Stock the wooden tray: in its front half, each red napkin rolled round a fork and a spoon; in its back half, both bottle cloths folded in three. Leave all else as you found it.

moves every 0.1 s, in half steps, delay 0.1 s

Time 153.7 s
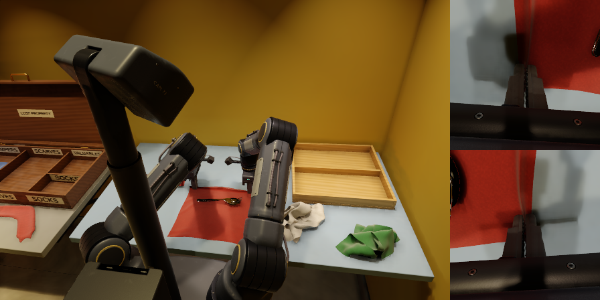C534 R515712482500600500518500598004e531606421 L454712494500600500482500402004e466617425

R498500499500500500495 L499502497500500500495
hold
hold
hold
hold
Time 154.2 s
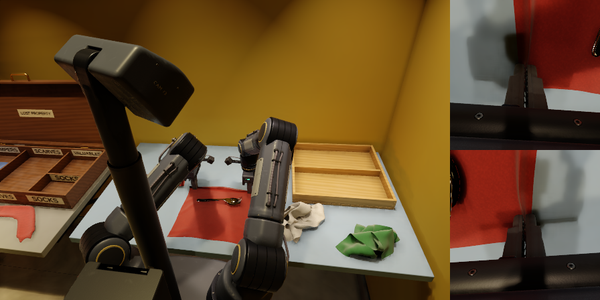C534 R514712482500600500518500598002e531606421 L454712494500600501482501402002e466617425

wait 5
R499496497 L499496497
R500490496 L499490497
R500480496 L498478493
R498474493 L497472490
R498472489 L498470489
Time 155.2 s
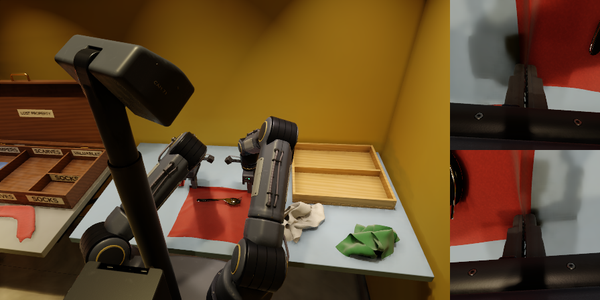C534 R515711482500600500518500598002e531605420 L454710494500600500482500402002e466616424

R497474486 L497472486
R496474483 L496474483
R496476482 L495476479
R497482480 L496480477
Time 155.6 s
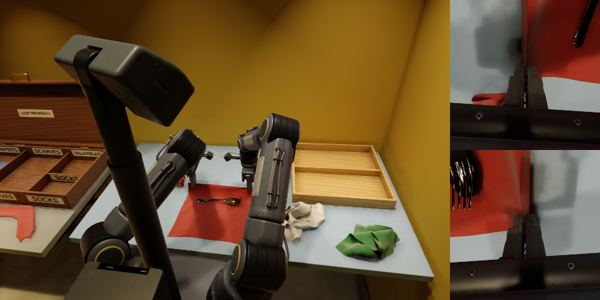C534 R514705479500600500518500598002e531601417 L454704491500600501482500402002e466611421

R496484477 L495484474
R495486474 L495488473
R493490472 L494490470
R493494472 L492494469
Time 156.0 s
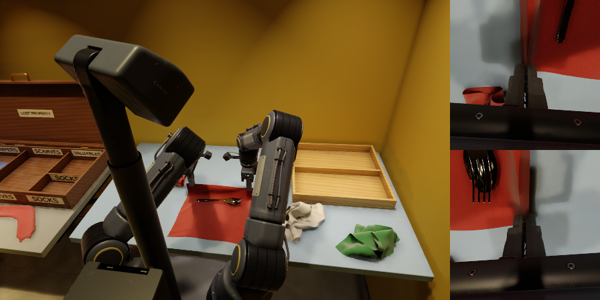C534 R513701474500600500518500598002e532597413 L453701486500600500482500402002e466607416

R495496473 L494498470
R495500473 L494502470
R495506473 L493508472
R495512474 L495512474
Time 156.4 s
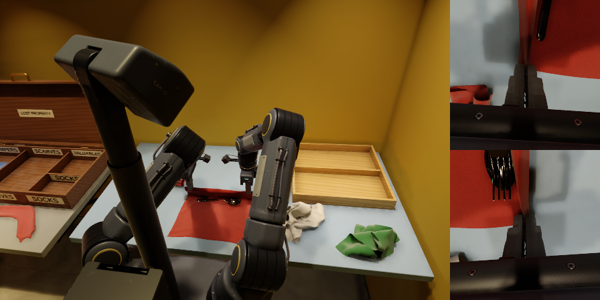C534 R512701469500600500518500598002e532594410 L452701479500600500482500402002e467604412

R496514477 L496516475
R497512484 L496514482
R497508490 L496510488
R498504493
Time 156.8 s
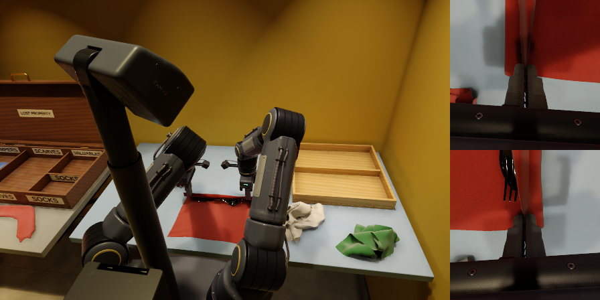C534 R511704464500600500518500598002e532593409 L451704475500600500482500402002e468603410

hold
L499500497
hold
R498500499
hold
R499500497 L499500497
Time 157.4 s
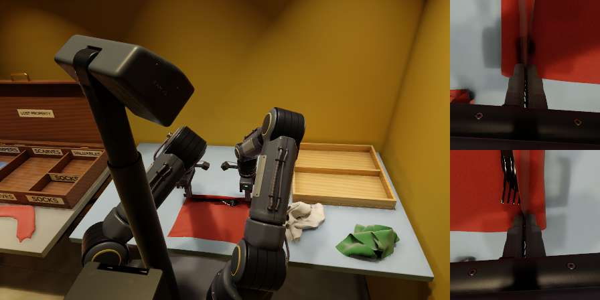C534 R511705463500600500518500598002e532593409 L451705474500600500482500402002e468603410

R498502495 L498504495
R498504493 L499508491
R499504491 L497510490e496500505
R498502493 L498508493
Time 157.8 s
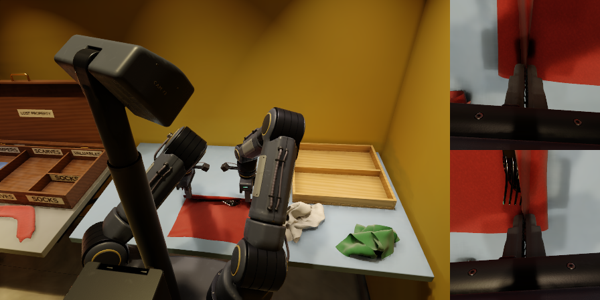C534 R511706462500600500518500598002e532593409 L451706473500600500482500402002e468603410

R498500495 L498502495
hold
hold
hold
R498498499500500500520 L498498499500500500520
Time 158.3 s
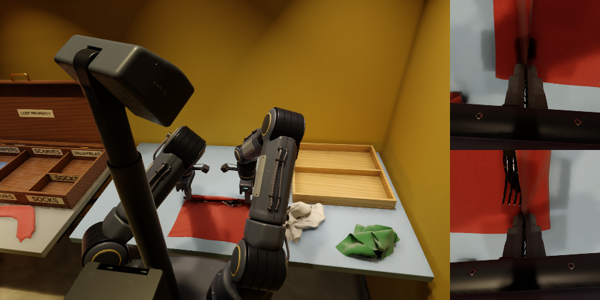C534 R511706462500600500518500598002e532593409 L450707472500600500482500402002e467603410

hold
hold
R501500498
hold
hold
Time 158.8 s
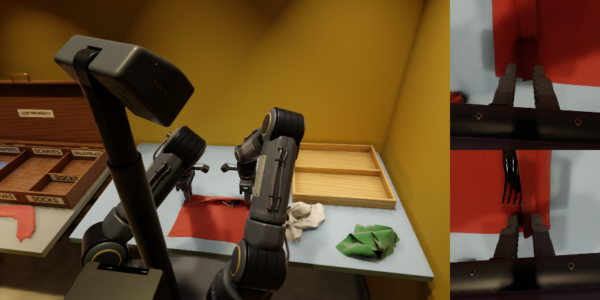C534 R511706462500600500518500598021e532593409 L450707472500600500482500402022e467603410

hold
hold
hold
R497498490 L497500490
R495498479 L496500482
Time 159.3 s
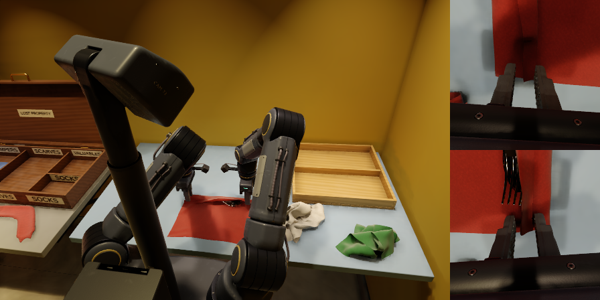C534 R511706462500600500518500598022e532593409 L450707472500600500482500402022e467603410

R493496467 L494498470
R491496460 L493496461
R491492456 L492492459
R493488457 L494488459
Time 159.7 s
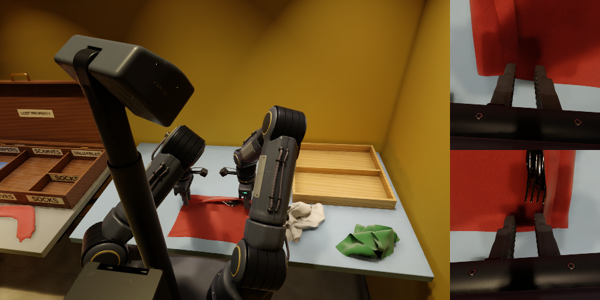C534 R510706455500600500518500598022e532590406 L449706465500600500482500402022e467601406

R493484457 L493484461
R492484459 L493482461
R488488457 L494484459
R486494458 L494490459
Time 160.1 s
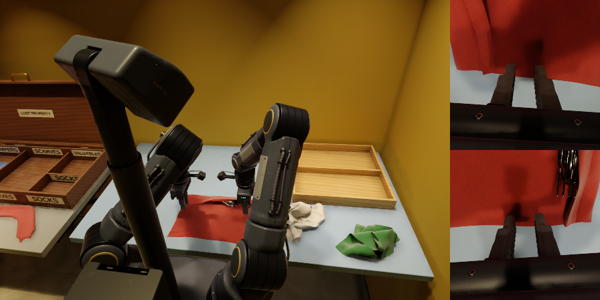C534 R507702444500600500518500598022e531585398 L448703456500600500482500402022e466595397

R481496459 L496494460
R477496459 L497494456
R476496461 L499496457
R476496461 L499496457
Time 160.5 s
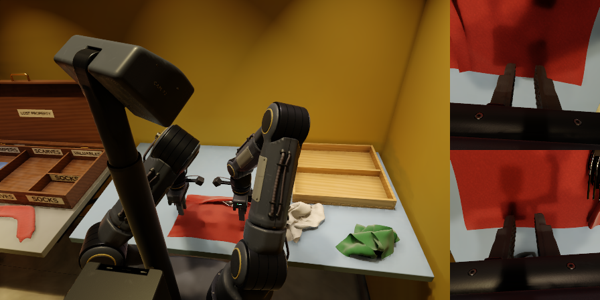C534 R504702437500600500518500598022e530582396 L447702448500600500481500402022e466592392

R476496461 L499496457
R476498461 L499496457
R481500461 L496500458
R486502458 L495504457
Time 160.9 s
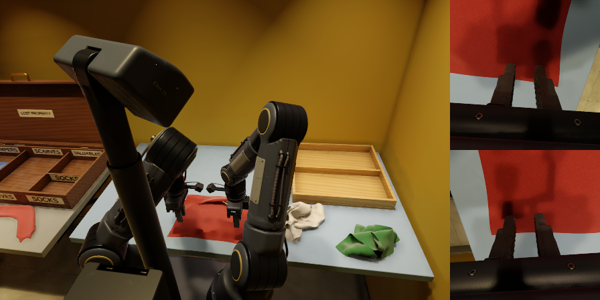C534 R499702429500600500518500598022e528580392 L447701439500600500482500402022e465590385

R489514462 L495514462
R493524467 L494522470
R495524474 L495524479
R497516484 L497516486
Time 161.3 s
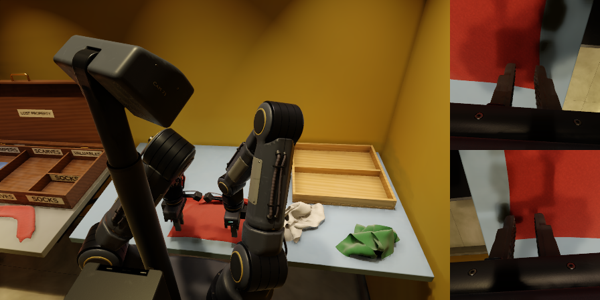C534 R497705421500600500518500598022e525579392 L446705432500600500482500402022e464589382

R496508492 L496508492
L499502497
R499498497
R501498498
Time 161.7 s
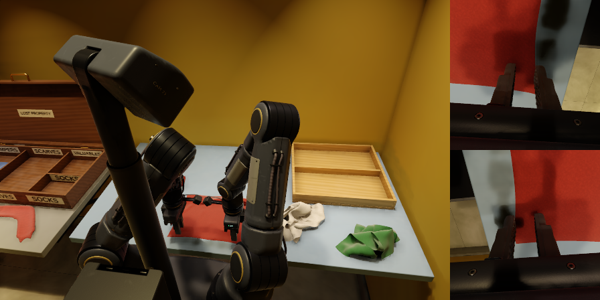C534 R496707420500600500518500598022e524580393 L446707431500600500482500402022e464589383

hold
hold
R498502499 L498502499
R498508499 L498508499
R500512500 L500512500
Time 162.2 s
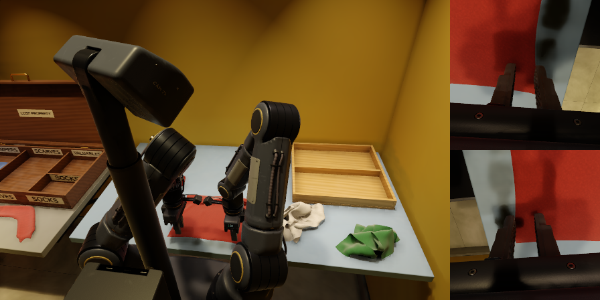C534 R496707420500600500518500598022e523580394 L446707431500600500482500402022e465589384

R500514500 L500516500
R500516500 L500516500
R499516502 L500516500
R499514502 L500512500
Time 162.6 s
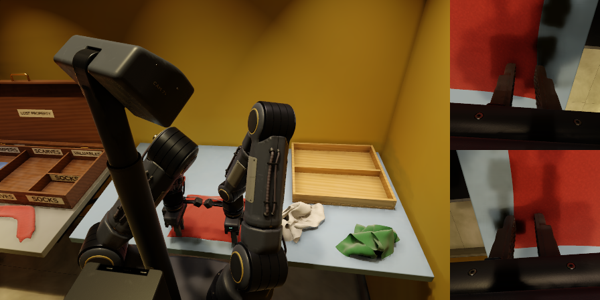C534 R497710420500600500518500598022e522581397 L446710431500600500482500402022e465590386

R500510500 L497510501
hold
hold
hold
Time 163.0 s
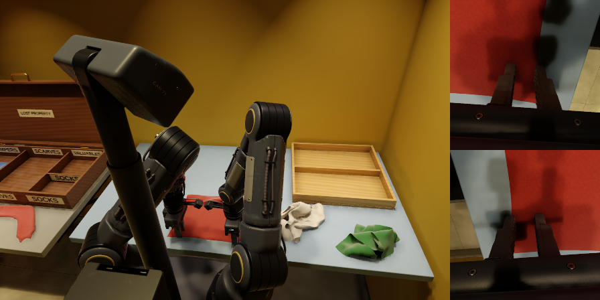C534 R497712421500600500518500598022e521582399 L446712431500600500482500402022e466591388

hold
R499502497500500500495 L501502498500500500495
hold
hold
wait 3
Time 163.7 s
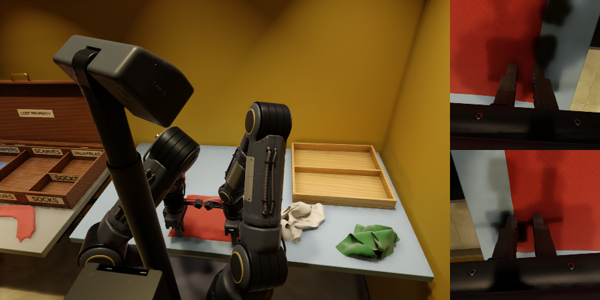C534 R497712421500600500518500598017e521583399 L446712431500600500482500402017e466591388

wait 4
R500502500500500500497 L498502499500500500497
hold
hold
hold
R499502497
hold
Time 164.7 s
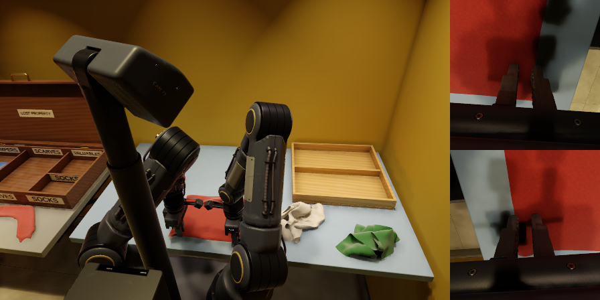C534 R497712421500600500518500598014e521583399 L446712431500600500481500402014e466591388

hold
hold
hold
hold
R499502497500500500496 L499502497500500500496
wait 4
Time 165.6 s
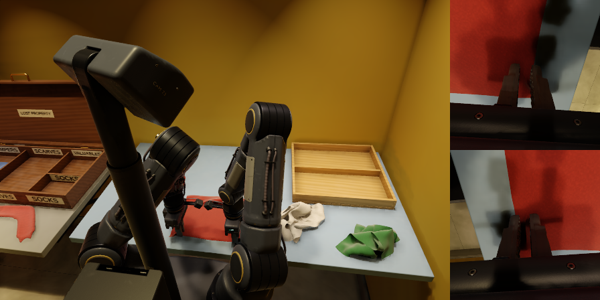C534 R497712421500600500518500598010e521583399 L446712431500600500481500402010e466591388

hold
R501502498501500498497 L500502500500498500497
hold
R499502497500500500504 L498502499500500500504
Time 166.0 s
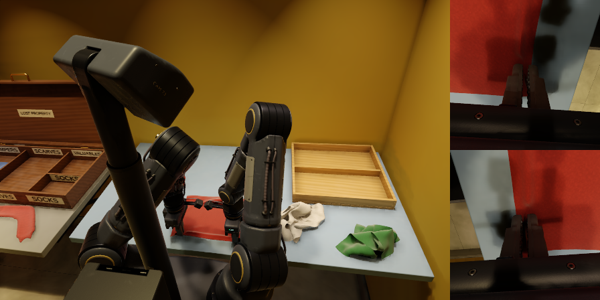C534 R497712421500600500518500598005e520582399 L446712431500600500482500402005e466591388

R499502497500500500497 L499502497502502501497
hold
L498502499500500500500
R501502498500500500497 L498502499500500500509
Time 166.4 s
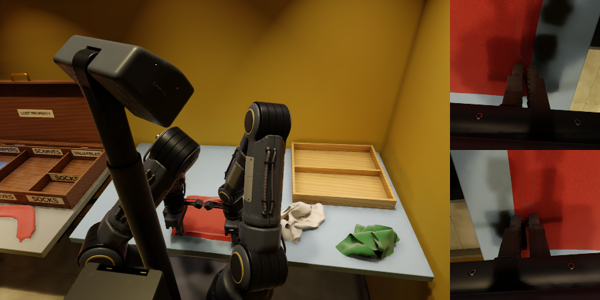C534 R497712421500600500518500598008e520582399 L446712431500600500482500402005e466591388

R500502500500500500505 L499502497500500500500
hold
R499502497
R499502497500500500495
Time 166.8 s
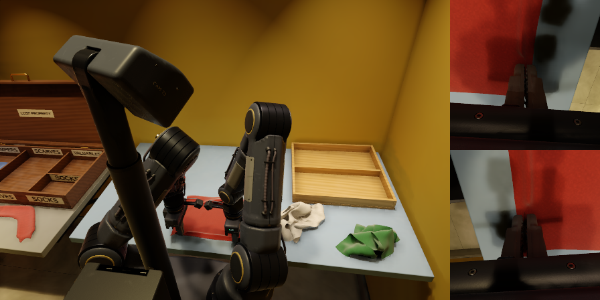C534 R497712421500600500518500598004e521582399 L446712431500600500482500402002e466591388

L499502497500500500495
hold
hold
hold
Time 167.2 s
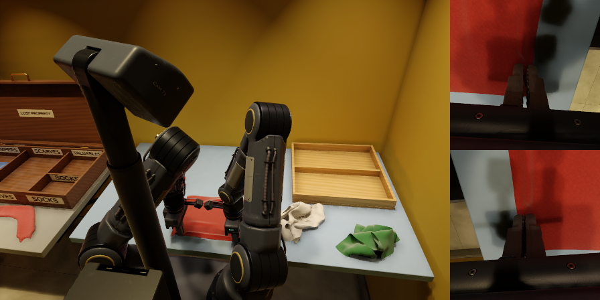C534 R497712421500600500518500598002e520582399 L446712431500600500482500402002e466591388

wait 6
L498502499
hold
hold
R500490500 L500490500
R499478502 L499478502
R502462505 L500462506
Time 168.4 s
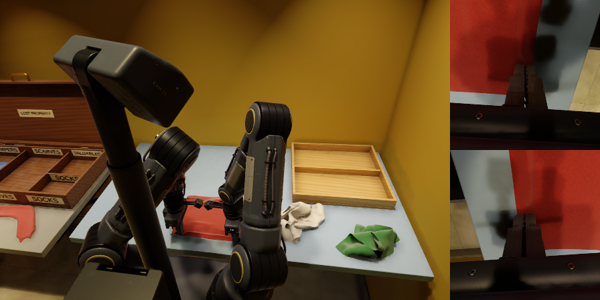C534 R497711421500600500518500598002e522582397 L446711431500600500482500402002e466591386

R502450511 L501448513
R502444518503500499500 L502444518503500499500
R503446520 L502446522
R504450525 L503452527502500501500
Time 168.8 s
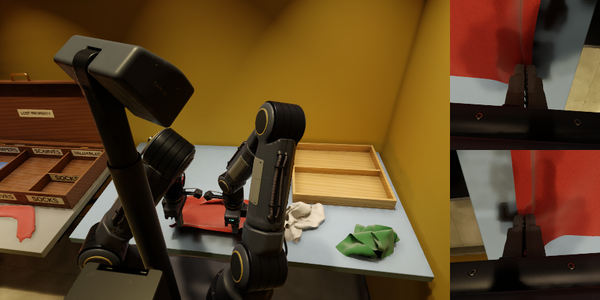C534 R497702424500600501518499598002e527579390 L447701434500600501482501402002e464588381

R506452530 L505452532
R504456534503500499500 L506456534502500501500
R505458538 L506458541503500499500
R506462541504500500500 L505464543504500500500
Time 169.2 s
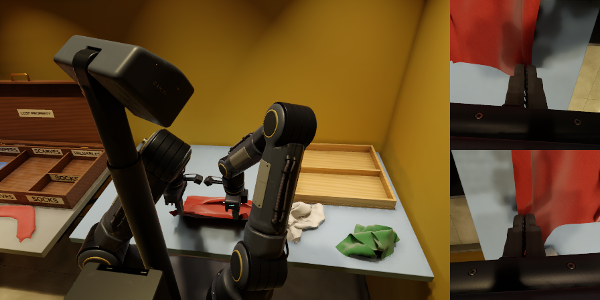C534 R498691430500600502518498598002e530577384 L448691441500600502482502402002e463587378

R507466545 L506468547
R508474548503500499500 L508474548503500499500
R509480550503500499500 L506480551504500500500
R510484553504500500500 L507484554504500500500
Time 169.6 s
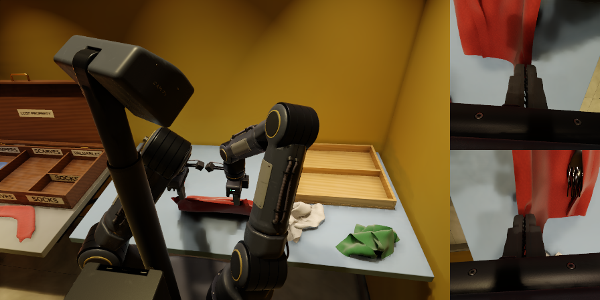C534 R500684440500600504518496598002e531577384 L450684451501600504482504402002e463587382

R507486554505500498500 L509488555504500500500
R509492555505500498500 L509492555
R509498555504500500500 L507498554504500500500
R508508552504500500500 L507506554505500498500
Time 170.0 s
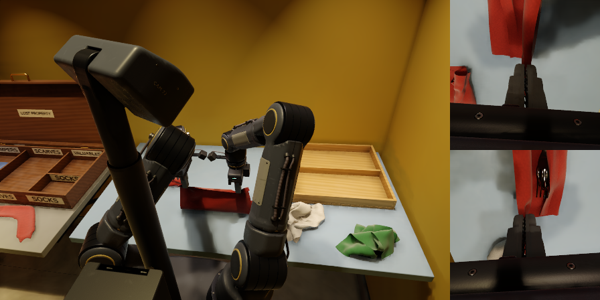C534 R503682454501600507518493598002e530580391 L452682465501600506482506402002e464591392

R507516550504500500500 L508516552505500498500
R507522550504500500500 L507524550
R510526548504500500500 L508526548504500500500
R508528548504500500500 L507528550
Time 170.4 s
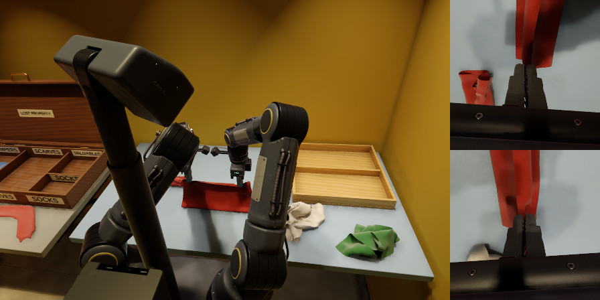C534 R504685464501600509518491598002e529584398 L454685475502600509482509402002e465595399

R507528545505500498500 L506528547504500500500
R507532545 L507532545
R506536541503500499500 L506536541504500500500
R506540534504500500500 L506540536
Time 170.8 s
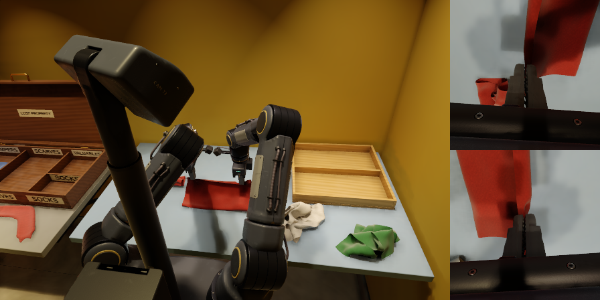C534 R506692474502599511518489598002e528590407 L456692486502599511482511402002e466601409

R506544530 L506544530503500499500
R504548525 L504548525503500499500
R503548520 L502548522
R501540513 L501540515503500499500
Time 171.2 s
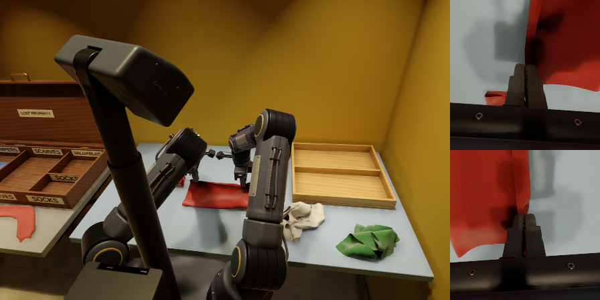C534 R508702481502599513518487598002e527596414 L457701493502599513482513403002e467609416

R500528506 L500528506
R499512502503500499500 L499514502
hold
hold
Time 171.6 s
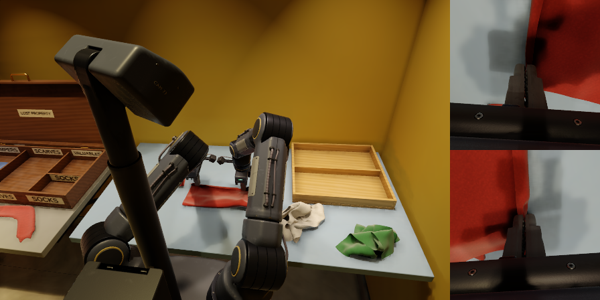C534 R508708484503599513518486597002e526600418 L458708496503599513482514403002e468613420

L499498497
hold
R500502500 L499500502
R501504503 L500504506
R500506504 L501506509
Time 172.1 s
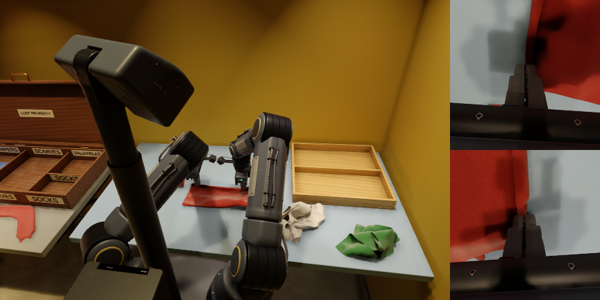C534 R508709484503599514518486597002e526600418 L458708496503599514482514403002e468613420

R499504502 L501506509
R500502500
hold
hold
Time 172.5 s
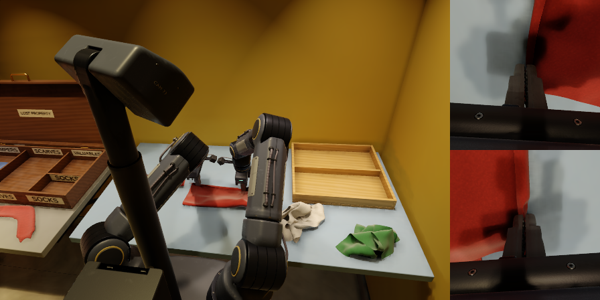C534 R508710485503599514518486597002e526602419 L458710498503599513482514403002e468615421

hold
R499498497500500500520 L498498499500500500521
hold
hold
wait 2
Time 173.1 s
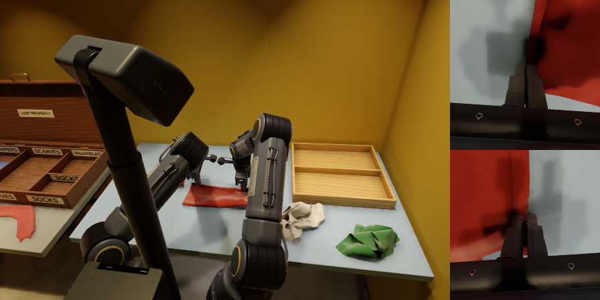C534 R508710485503599514518486597012e526602419 L458710498503599513482514403003e467615421

hold
hold
hold
R500490500 L500488500
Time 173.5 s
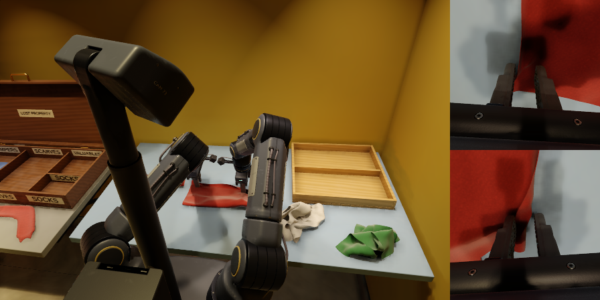C534 R508710485503599514518486597022e526602419 L458710498502599513482514403023e467615421

R500478500497500501506 L500476500497500501507
R498464499495500502500 L499464497493500502500
R499458497493500502516 L496456494491500501517
R503462482491500501500 L491464478491500501500
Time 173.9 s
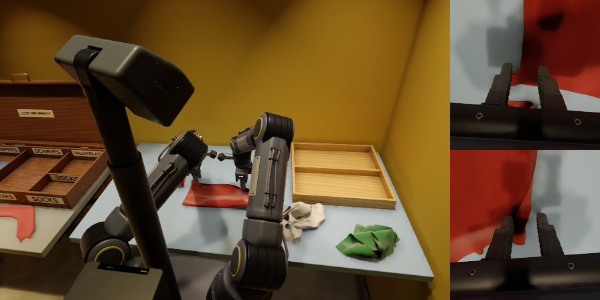C534 R508704485501599511518489598034e527600418 L458704498502599510482510402036e467613421

R503474463491500501509 L486480458491500501508
R505482453491500501500 L483490449493500502500e497474480
R505490453493500502508 L483494449493500502508
R505494453496500500500 L483496449
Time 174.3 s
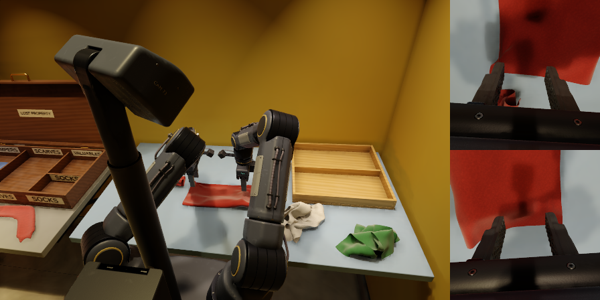C534 R510699476501600504518496598055e530595412 L455700488501600504482504402056e466607416

R504496450496500500508 L481496448496500500507
R504496450496500500500e502480477 L480496450496500500500
R506496451496500500503 L482498451496500500504
R504496461 L485498460
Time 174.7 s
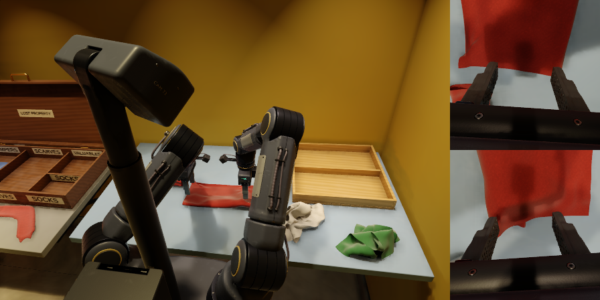C534 R510699467500600502518498598066e531592408 L451700479500600501482501402067e466603412

R502498473497500501500 L491498473
R501500485 L495500485
hold
hold
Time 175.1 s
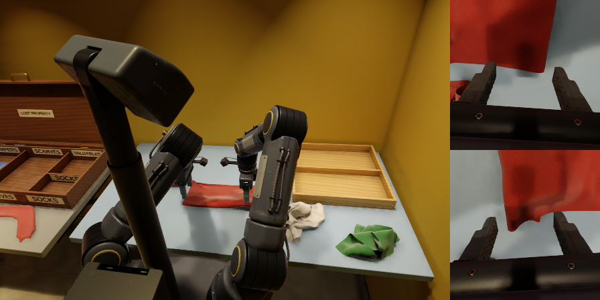C534 R511699462499600500518500598066e532590405 L450700474500600500482500402067e466600408

hold
R497504497 L499504497
R497512497501500498497 L499510497
R499522497 L499518497
R497528497500500500500 L499526497500500500497
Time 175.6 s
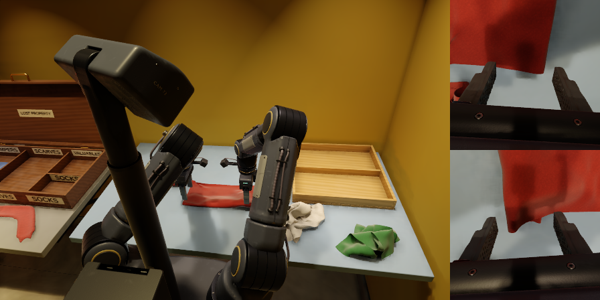C534 R511700462500600500518500598066e532590406 L450701474500600500482500402067e466601409

R498530495 L499528497
R498530495500500500497 L500528496
R500530496 L498528495
R499528497 L497528497
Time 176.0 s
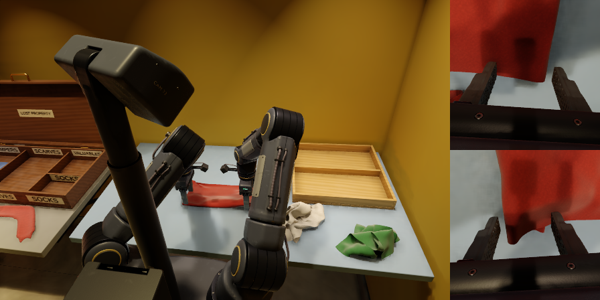C534 R511707461500600500518500598060e531593409 L450707473500600500482500402064e467603411

R497522497 L499522497
R497516497 L499514497
hold
L499500497
